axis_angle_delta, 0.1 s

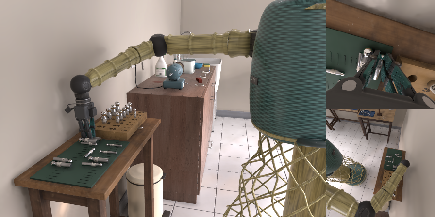R 861 -182 27, -5 2 -100, -34 -94 0, 15. Camera 631 941 510, -9 -95 -31, -100 9 0

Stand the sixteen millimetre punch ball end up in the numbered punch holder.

position: 0.0 0.0 0.0; gripper: 0.0
